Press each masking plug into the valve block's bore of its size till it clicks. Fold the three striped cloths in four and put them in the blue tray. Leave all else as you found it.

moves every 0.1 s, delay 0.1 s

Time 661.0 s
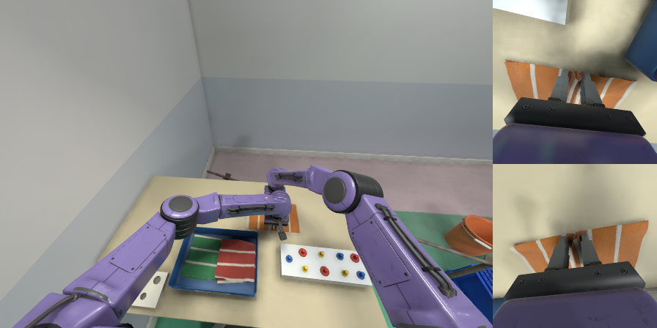C544 R532683363500600500600500491027e557574304 L530682334501600504400500509026e455600305 E503544

L500505501
L500504501500500500500
hold
hold
L500505501
hold
L500504501
hold
hold
hold
hold
hold
hold
hold
L500505501
hold
L500504501
hold
hold
hold
hold
hold
hold
hold
L500505501
hold
L500504501
hold
hold
hold
hold
hold
hold
hold
hold
L500505501
hold
L500504501
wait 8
L500505501
hold
R501505500499500501494 L500504501500500500494
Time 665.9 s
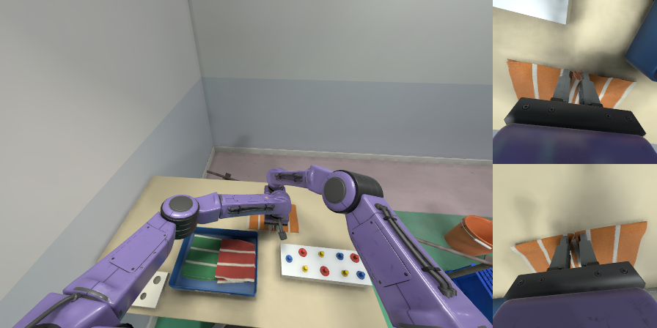C544 R532683363500600501600500491022e557573304 L530682334501600504400500509022e456599305 E503544

hold
R501505500500500500500
hold
R500505500500500500494 L500504501500500500494
hold
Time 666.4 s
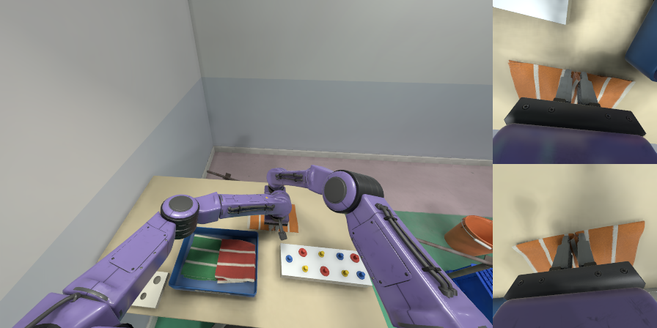C544 R532683363500600501600500491011e557573304 L530682334501600504400500509011e456599305 E503544

R501505500499500500497 L500505501500500500497
hold
R500505500500500500497 L499504501499500500497
hold
hold
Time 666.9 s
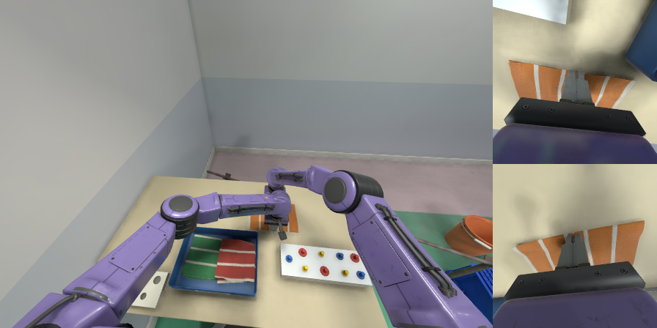C544 R532683363500600500600500491004e557574304 L530682334501600504400501509004e456599305 E503544

hold
hold
L500505500500500500490
R500504500
hold
L499504501
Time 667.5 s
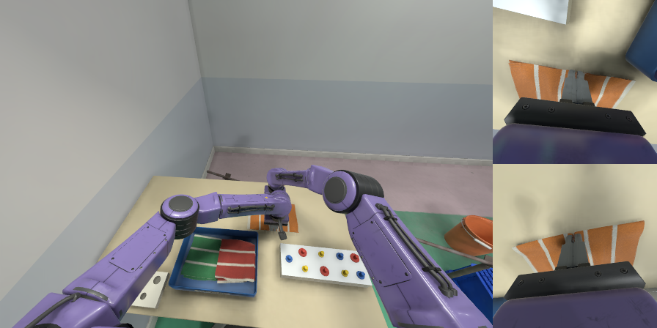C544 R532683363500600501600500491004e557573304 L530682334501600504400501509004e455599305 E503544

R500505500
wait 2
R500500500 L499500500
R500495500 L499495500
R500487500 L499487500
R500478500 L499479499500500501500
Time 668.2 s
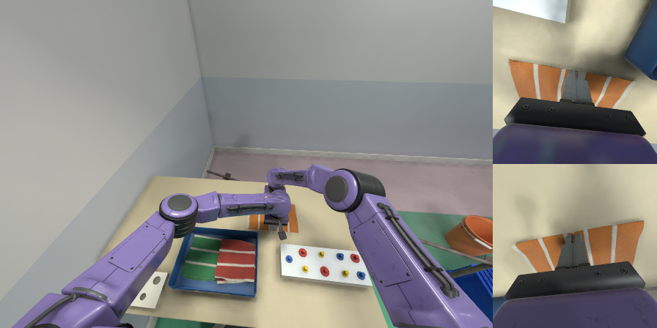C544 R532682362499600500600501491004e557572303 L530681333501600504400501509003e455599304 E503544

R500470499 L498471498500500501500e494486506
R499465498499500499500 L498467498e492485506
R499463498499502499500 L497465498499502500500e489484506
R498463498499504500500 L495465498499504501500e490482506
R498464498500506500500 L494464498499506501500e490480506
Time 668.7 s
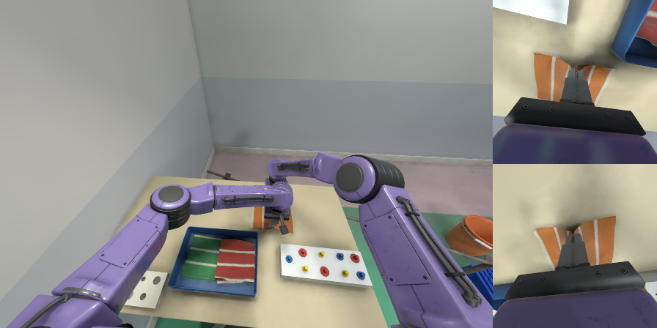C544 R532668362500600500599500490004e558561302 L529667333500600504401500510003e451592307 E503544

R498464497500506500500 L493464498500506500500e489481506
R498464497500506500500 L492464497500506500500e487480505
R497465496499507500500 L490465497500507500500e485482504
R497469495499510499500 L487470497499510500500e483485503
R496473494499513499500 L485474497499513499500e479491502
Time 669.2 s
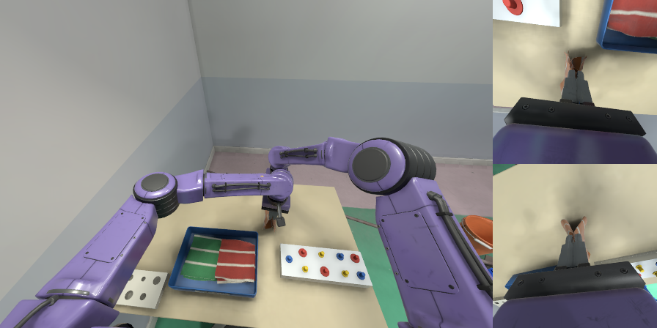C544 R531651361500600500598500480004e559549299 L525651332501600504402500520003e445583310 E503544

R495478492499515498500 L483478496498515499500
R493481491498516498500 L481481495498516498500
R491483489498517498500 L478483495498517498500
R490484487498517498500 L476484495499517498500
R489484486499517498500 L474485495498517498500e470498497
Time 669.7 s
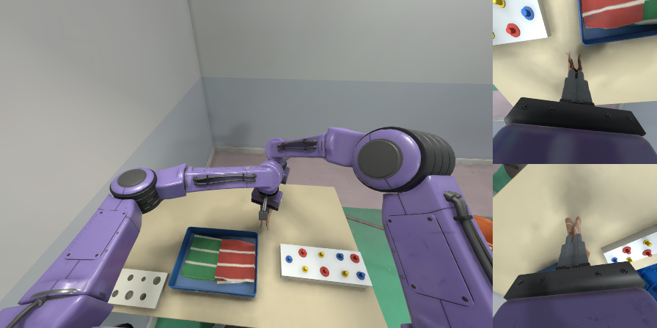C544 R528642357502600498590497457004e556541295 L517642330504600501410503543003e434580310 E503544

R488486484498517498500 L472486494498517499500e471500496
R487487483498517498500 L471487494498517499500e468501494
R486489482498517498500 L470489494499517498500e469500493
R485490482498517498500 L470491494498517498500e468503491
R484492481498517498500 L470492493498517498500
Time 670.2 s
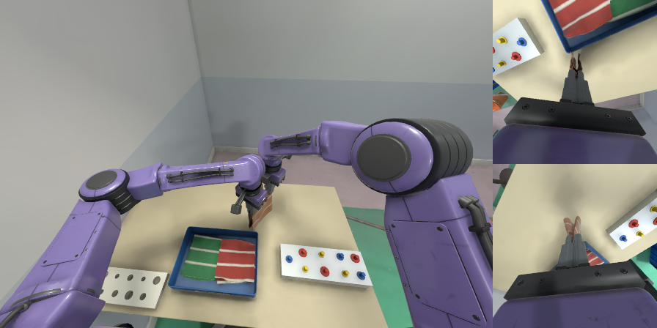C544 R522635349505600495575493434004e550534290 L504635328507600498425507565003e420579308 E503544

R484494481498517498500e488492491 L470494492498517499500
R483497480498517498500e493495493 L470496492498517498500
R483498479497517498500e497499497 L471498491497517498500
R481499478495516498500e499500500 L471499491495516498500
R479500476494516498500e501503503 L470500490494516498500
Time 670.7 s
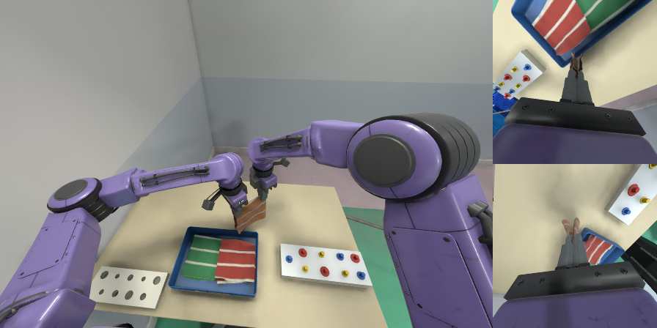C544 R514633340506599490555488417004e545530286 L490633324509599492445512583003e406581303 E503544

R477500475493516498500e500504503 L469500489493516498500
R476500474493516498500e500505504 L468500488493516499500
R475499473493515498500e498505503 L468500488493515499500
R474500472493515498500e499505504 L469499488493515499500
R474500472493514498500e496505502 L470500488493515498500
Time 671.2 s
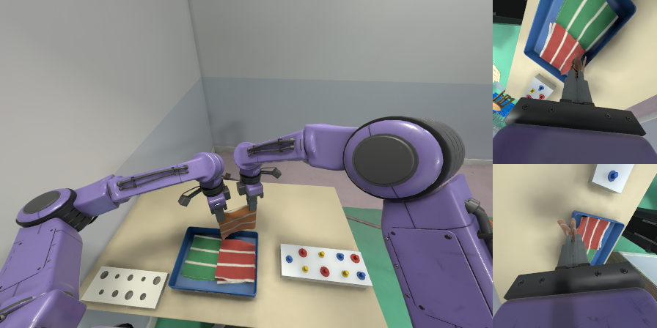C544 R504633329505598479532478408004e545532287 L476633319509598480467522592003e396582296 E503544

R474500472493514498500e495504502 L471500487493514498500
R474500471494514498500e497505503 L472500486493514498500
R474499471494514498500 L472499485494514499500
R475500470493514499500e498505502 L473500484494515499500
R476499470493514499500e499505503 L475500482493514499500
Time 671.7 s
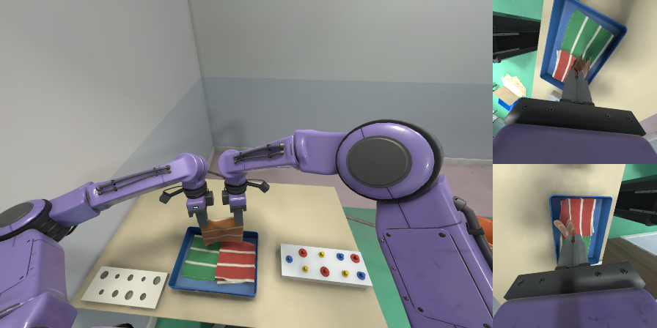C544 R492633316503595468511468406004e543534288 L463633313506595469489532594003e387583289 E503544

R477500469492513499500 L476500481492512499500
R477499469491509499500e497507504 L477499479491508499500
R477500468490505500500e498512507 L477499477491505500500
R477500469490503501500e498513508 L477500474490503501500
R477501469491503501500e496513507 L478501471490503501500
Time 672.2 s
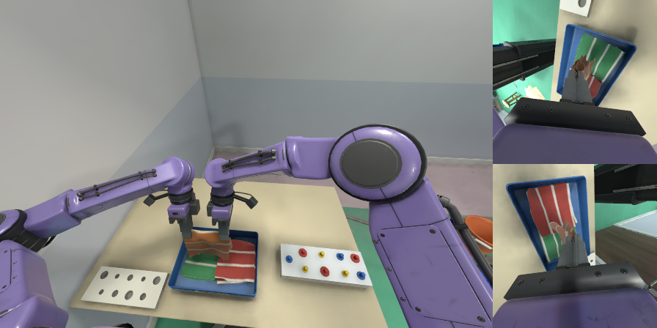C544 R481633302498590456496456410004e542537289 L452633304502590457503543590003e381582282 E503544

R479501468491502501500e497515508 L479501469490503501500
R480502466490502501500e498516508 L481501467490503501500
R483502465490503501500e498514507 L483501465489503501500
R486502464490503501500 L487502464489502500500
R491502463490502501500 L491502463490502500500
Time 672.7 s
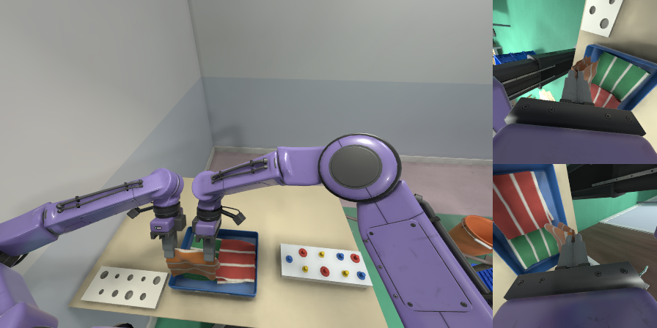C544 R472634287495582443494443418004e541543293 L443633289499582443506557582003e375581274 E503544

R495503463490501500500 L494503463491501501500
R496504462491501500500 L497504462491501501500
R497506463492500501500 L497506463491500501500
R497511466492500501500 L497511466492500501500
R498516471493500501500e501523510 L497516471493500501500
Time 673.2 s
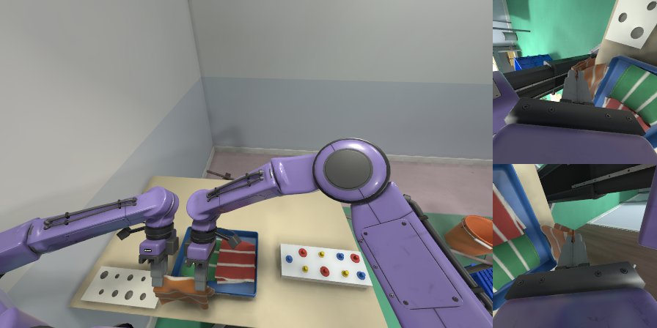C544 R469636270494573432493432427004e539546294 L440635272497573432506568573003e371581267 E503544

R498521481495500500500e501527511 L499521480495500500500
R500523489e502527510 L499523489497500500500
R500521496e501522507 L500520496
R500516498e501517505 L500515499
R500509500e501510503 L500509500
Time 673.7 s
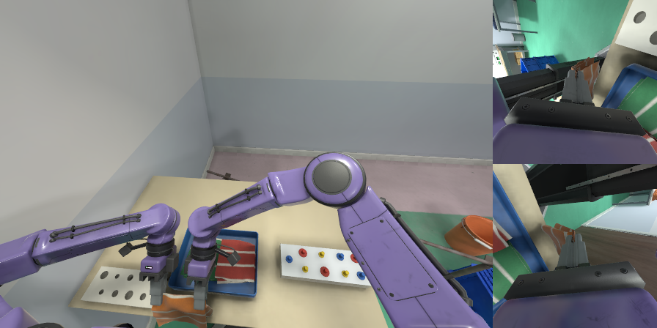C544 R468645262494569428494428431004e539557298 L439645265497569428506572569003e371584264 E503544

Re501503501
hold
hold
hold
hold
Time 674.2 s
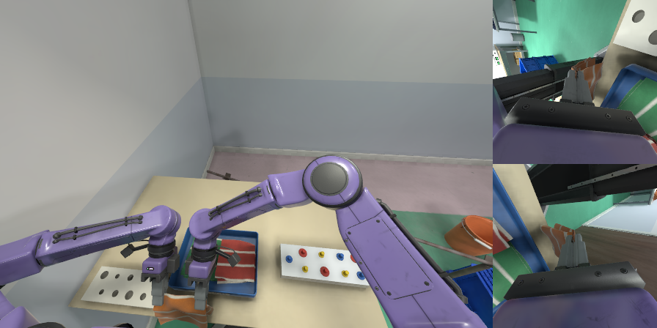C544 R468647263494570428493428431004e540559299 L439646265497569428506572569003e371584265 E503544

hold
hold
hold
hold
hold
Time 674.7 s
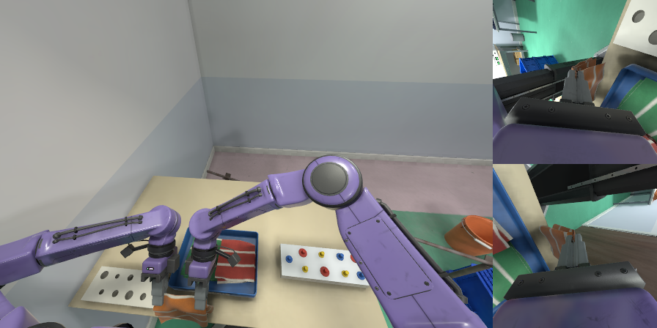C544 R468647263494570428493428431004e540559299 L439646265497569428506572569003e371584265 E503544

hold
hold
hold
hold
hold
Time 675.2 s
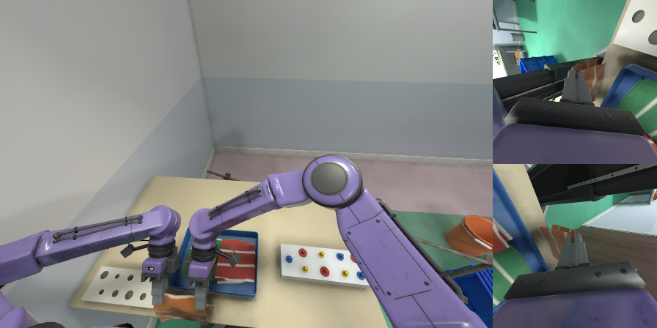C544 R468647263494570428493428431004e540559298 L439646265497569428506572569003e371584265 E503544

hold
hold
hold
hold
hold
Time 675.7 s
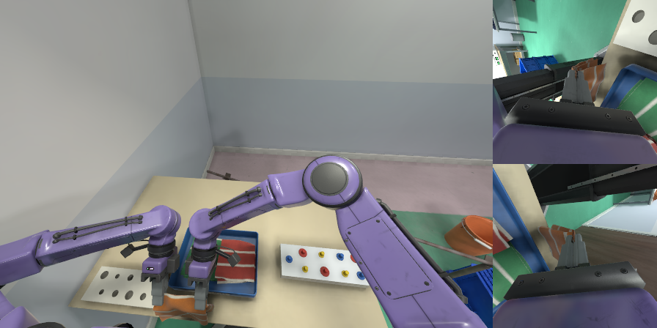C544 R468647263494570428493428431004e540559299 L439646265497569428506572569003e371584265 E503544

hold
R500500502 L501500502
R501501506 L501501505
R502502510501500500500 L501502510501500500500
R502502513 L501503514e503504506
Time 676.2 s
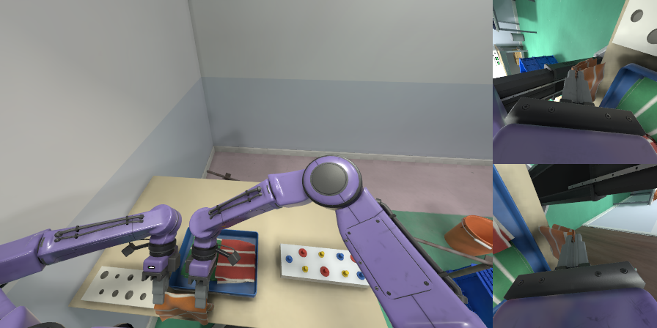C544 R468647264494570429493428431004e540559299 L440647266497569428506572569003e371584266 E503544

R502503517502500500500 L502503517502500499500e503505506
R502504519502500500500 L502504519503500499500
R503505521503500500500 L502505521
R503505521503500500500 L502505522503500500500
R503505522504500500500 L503505522504500500500
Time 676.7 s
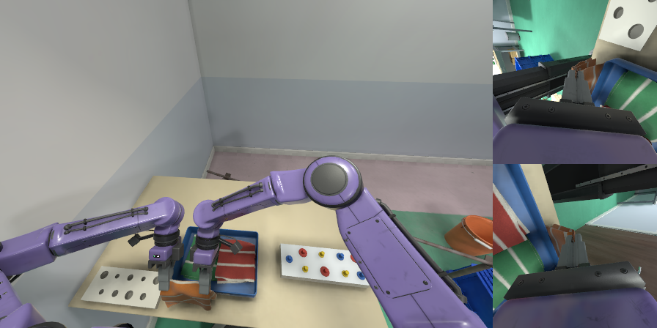C544 R469648272494572431494431428004e540560299 L440648275497572431507569572003e373586269 E503544

R502505522504500499500 L502505522505500500500
R502505521505500499500 L502506522505500500500
R502505521505500499500 L502506522505500499500
R502506522505500500500 L502506522505500499500
R502507522505500500500 L502507521505500499500
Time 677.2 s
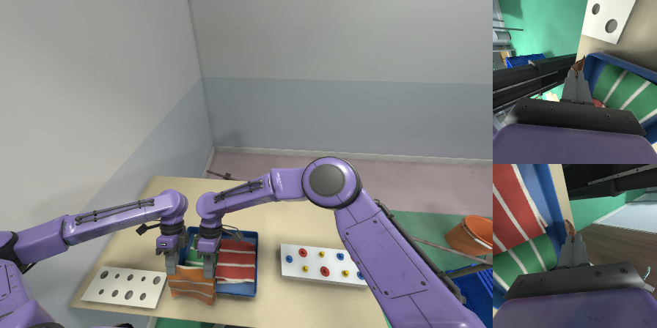C544 R470651282494577436493436424004e540560299 L441651285498577436507564577003e376587273 E503544

R502508522505500500500e501507502 L502508521505500500500e505506506
R502509521505500499500e504511503 L502509521505500500500
R502510520505500499500 L502510520505500500500
R502512520505500500500 L502511520505500500500
R502512519505500500500 L502512519505500499500
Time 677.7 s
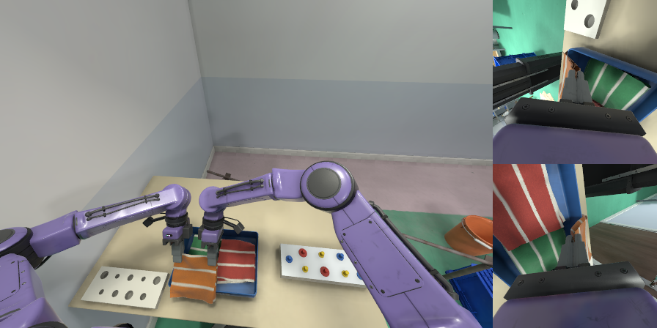C544 R471655292495581442493442419004e540564300 L442655294498581442507558581003e378589277 E503544

R502513519505500500500 L502513519505500499500
R502514518506501499500 L501514518506500499500
R502515517506500499500e499511501 L501515517506500500500
R502515516505500499500e503516502 L501515517505500500500
R501515516504500500500 L502515516505500500500
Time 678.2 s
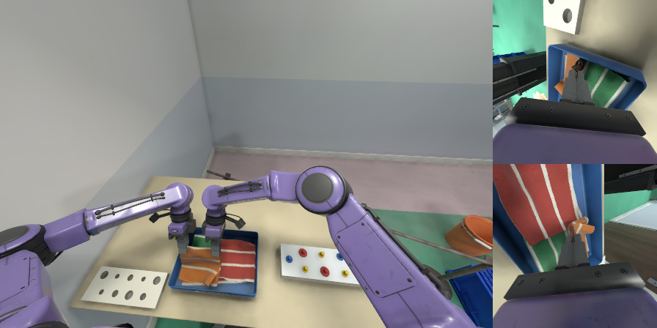C544 R472661300496586449492449415004e539567300 L443661303499586448508552585003e381591279 E503544

R502516516504500500500 L502516516505500499500
R501516516505500500500 L502516516505500499500
R501517515505500500500e497513500 L501517515504500500500
R501516515505500499500e500516500 L501516515505500500500e505505504
R502515513504500499500 L501515513505500500500e505509501
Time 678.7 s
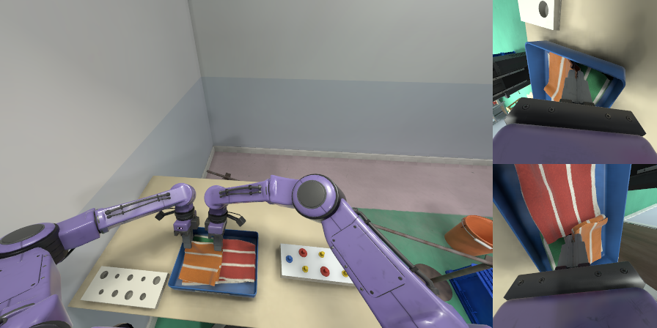C544 R473668307496589454492454411004e538574300 L444668310499589454508546588003e384594282 E503544

R502513512504501500500 L501513512
R501511509503501500500 L501511508503500500500
R501508506503500500500 L500508506
R500504504 L500504503502500500500
L500501502
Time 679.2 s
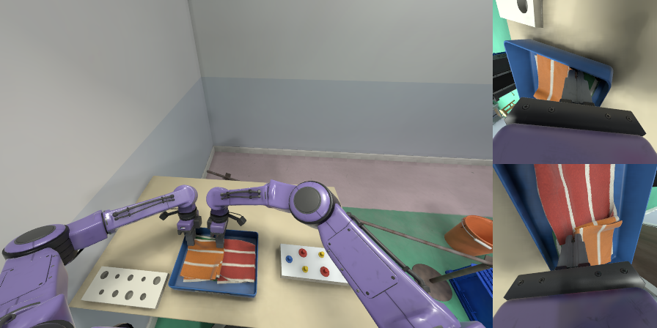C544 R473674312496591459492459409004e538579300 L444674314500591458508542590003e386598283 E503544

hold
hold
R500499500500500500515 L500499500501500500515
hold
hold
hold
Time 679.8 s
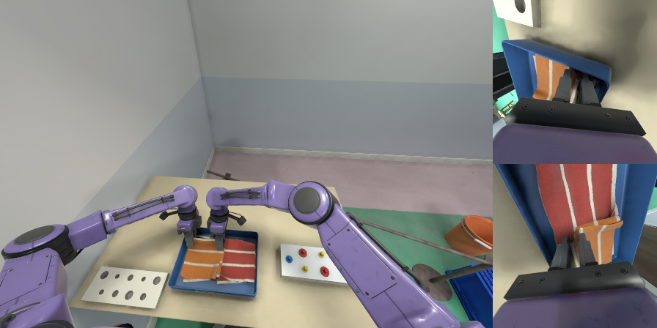C544 R473674312496591459492459409019e537580299 L444674315500591459508541591018e386598282 E503544

R501497501 L501497501
R501492504 L501492505
R501486509 L501486509
R501481513 L501481513
R502476516 L502476515
R502471517 L502471517e504492508
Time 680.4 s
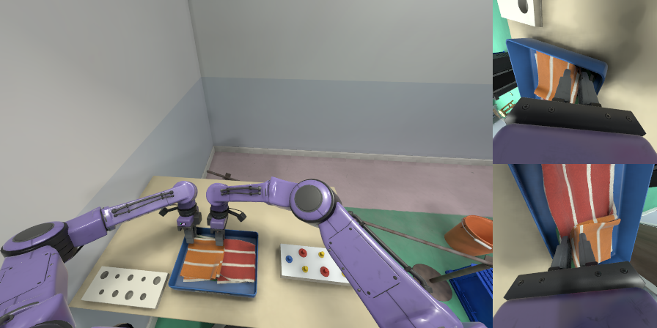C544 R473670315496591459492459409019e538578300 L444670317500591459508541591018e386596284 E503544

R502467516500500500507 L502468516500500500507
R501465514 L501465514
R501471510 L501471510
R501483505 L500482505
hold
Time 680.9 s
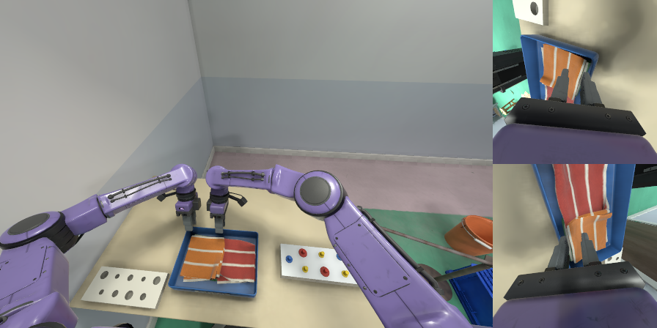C544 R474656322496591460492459409026e539571300 L445656324500591460508540591025e387591287 E503544

L500499500
hold
hold
R500500499
hold
hold
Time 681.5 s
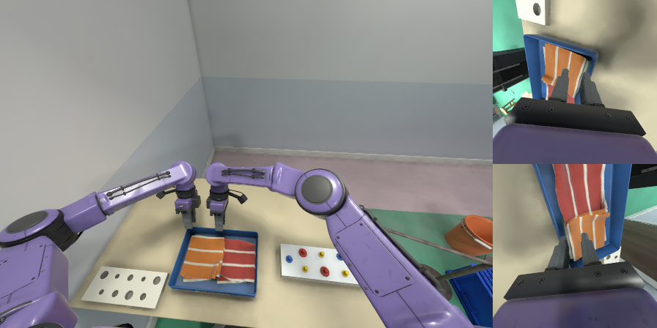C544 R474654322496591459492459409026e539570300 L445654324500591459508541591025e387590287 E503544

hold
R504500499501500500500 L498497501501500500503
R509500497502500500497 L497493502502500500506
R516500494504501500500e521485504 L494488503504500500500
R521501492506501500496e526481504 L493484503505501500506
R527501489508500501500e531476503 L491479504507501500500
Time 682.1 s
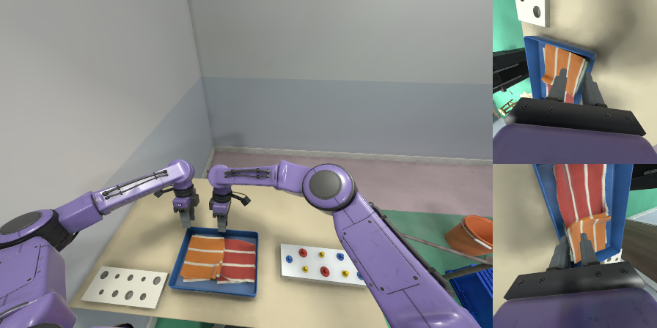C544 R478654320496593462491462408019e542567301 L443651325500593462508538592038e386589287 E503544

R531502488509500501496e530473501 L489476505508500500505
R533503487510500501500e531472498 L487475506508500500500
R533505487511501500495 L487474506508500500506
R532508487512501500500 L487474506508501500500
R531511487513500499500 L487474506508500500506
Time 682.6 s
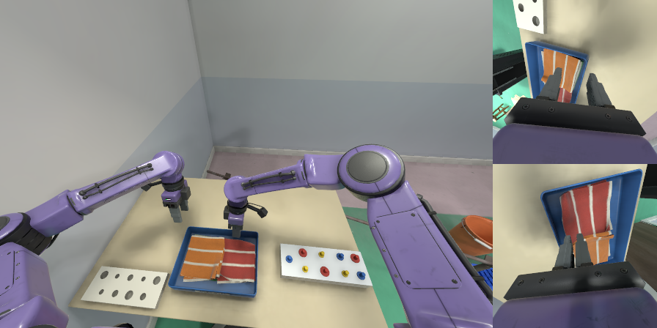C544 R491656315495597478491477403010e556555301 L438640328500597474508526596048e381584282 E503544

R527518489512500499500 L487475506508500501500
R522524491511500499497 L487475506508500501503
R516526493509500499500 L488477505508500500500
R512524495507500499500e486499499 L490480505507500500500
R508520497506500499500e487501500 L493485503505500500500e495499493
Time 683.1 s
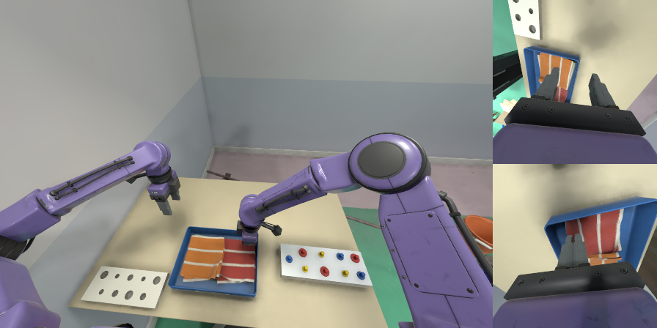C544 R502665311496600495491495401004e557546298 L432629330499599487508513599057e376579276 E503544

R505515498e490502500 L495489503503501500500
R503509499502500500500 L498494501502500500500
L499497501501500500503
R501500500
hold
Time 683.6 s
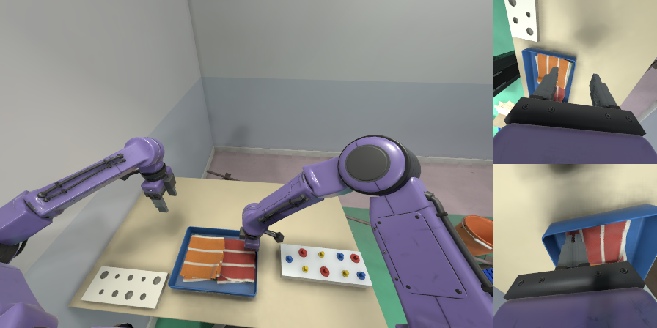C544 R504670310496600499491499400004e553547297 L431625331499600491509509599060e375579274 E503544

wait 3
R500501501
R500503502
R500505502
R500506503
R500507503
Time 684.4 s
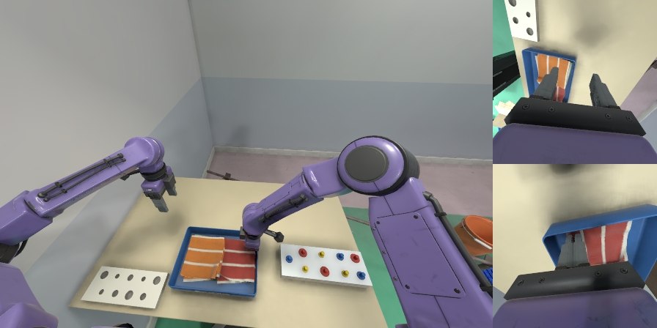C544 R504671311496600500491499400004e553548298 L431625331499600491509509599060e375579274 E503544

R500506503
R501506503501500500500
R501506503
R501506502
R500506502
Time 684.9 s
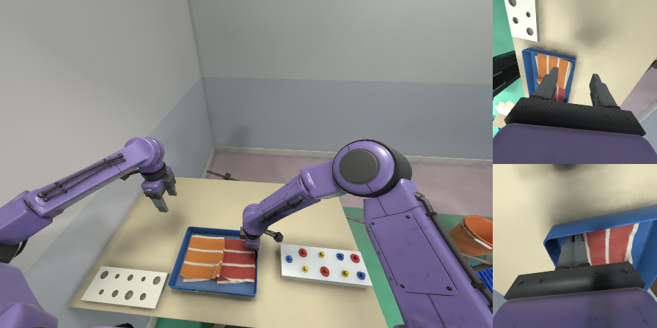C544 R504674312496600500491500400004e552550298 L431625331499600491509509599060e375579274 E503544

R500506502
R500506502
R500506502
R500506501
R500506501
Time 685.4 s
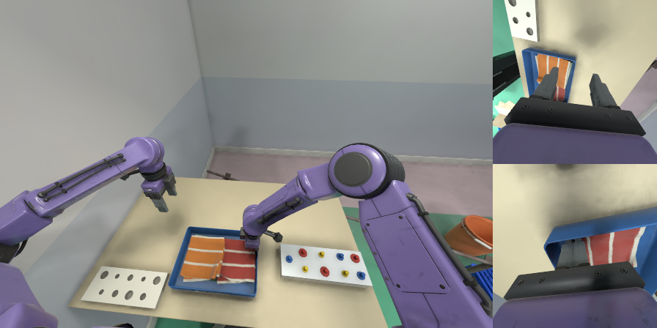C544 R504677313496600500491500400004e551552299 L431625331499600491509509599060e375579274 E503544

R500506500500500500497
R500505500
R500505500500500500507
R501505500
R501504500500500500497
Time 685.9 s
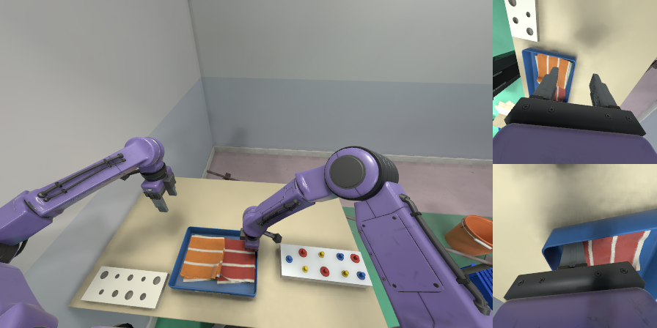C544 R504680313496600500491500400004e550554300 L431625331499600491509509599060e375579274 E503544

R500503500
R500502500500500500507
hold
R500501500500500500497
hold
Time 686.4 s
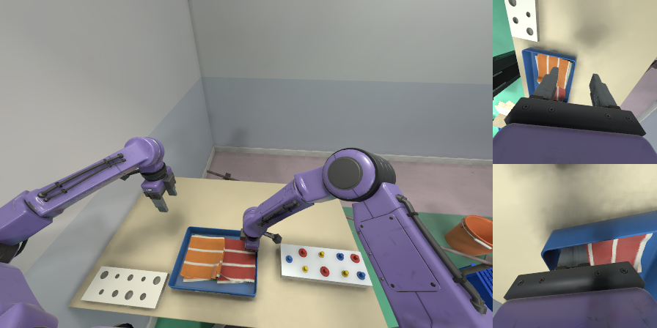C544 R504681313496600500491500400004e550555300 L431625331499600491509509599060e375579274 E503544

R500500500500500500507
L500500500
hold
R500501500500500500497
hold
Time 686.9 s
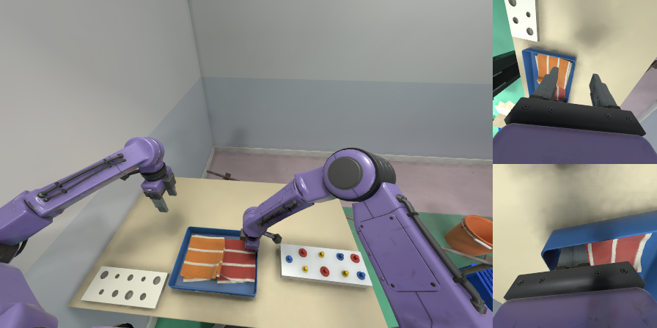C544 R504681313496600500491500400004e550555300 L431625331499600491509509599060e375579274 E503544

R500501500500500500507
hold
R500500500
R500496499500500500497
R500490499
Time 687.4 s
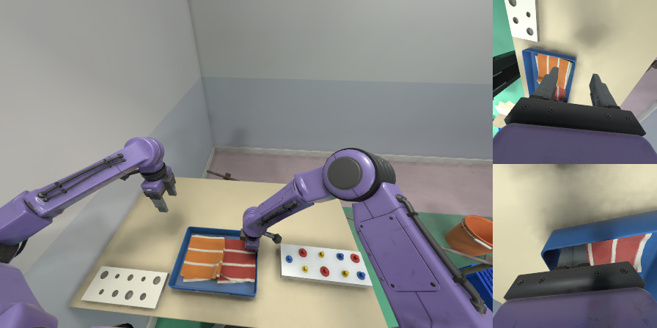C544 R504681313496600500491500400004e550555300 L431625331499600491509509599060e375579274 E503544

R500482500500500500506
R500475500e512484496
R500468500500500500495e514479494
R500463500e517478493
R500460500
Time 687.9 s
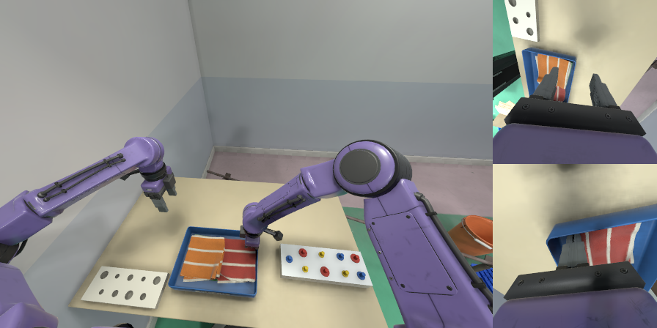C544 R504672313496600500491500400000e553549298 L431625331499600491509509599060e375579274 E503544

R501459500500500500511
R506460500500500499500
R512462500499500498509
R520465501
R526468501499500498509
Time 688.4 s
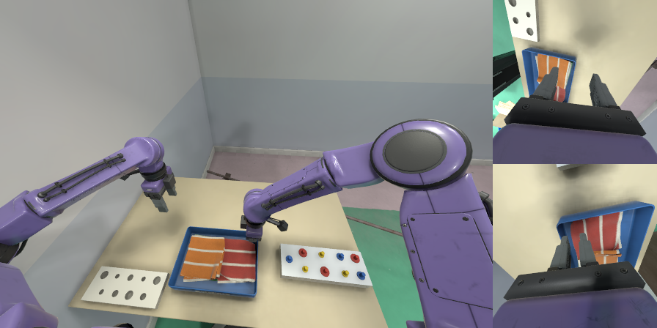C544 R506654313497600500491500400020e561537293 L431625331500600491509509599060e375579274 E503544

R531472501
R533474501500500498511e533486484
R533475501
R534476501500500499510
R535479501
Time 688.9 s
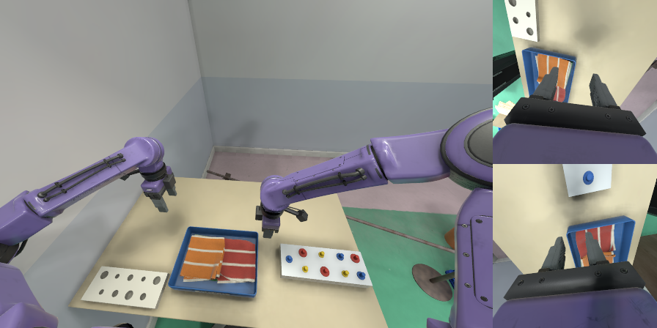C544 R519640314499600500491500400040e576530286 L431625331500600491509509599060e375579274 E503544

R536481501499500499506
R534484501
R530487501500500499504
R524491501e522501487
R518494501500500500500e517502491
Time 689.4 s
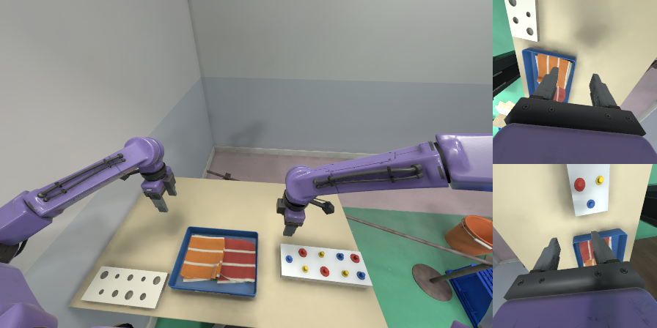C544 R535632314500600500491500400060e590526276 L430625331499600491509509599060e375579274 E503544

R511497501e511502495
R505499500e503501498
hold
hold
hold
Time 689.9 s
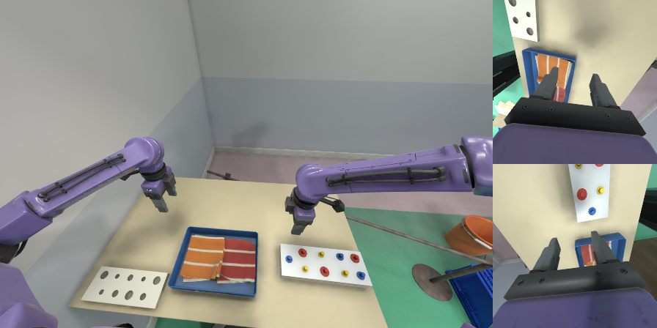C544 R539631314499600500491500400060e595527274 L430625331499600491509509599060e375579274 E503544

hold
hold
hold
hold
hold
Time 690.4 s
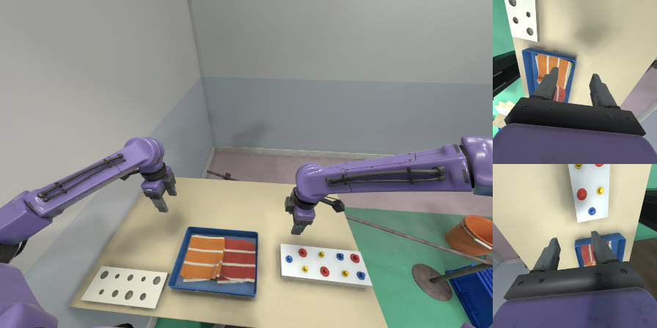C544 R539631314500600500491500400060e595527274 L431625331499600491509509599060e375579274 E503544

hold
hold
hold
hold
hold
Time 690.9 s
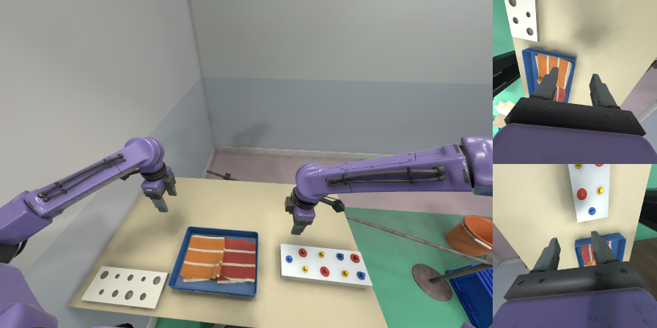C544 R539631314500600500491500400060e595527274 L431625331499600491509509599060e375579274 E503544

done
